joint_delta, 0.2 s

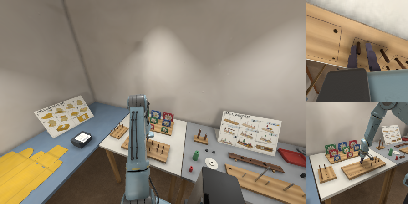R joints 64 51 -5 111 28 11 -40, 256 -472 58, 9 -15 -98, -86 -50 0, 20. Torso joints 584. Base. Camera -29 99 817, 30 -82 -50, -94 -34 0

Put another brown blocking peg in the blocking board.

R493488493503496511501500 B500500500
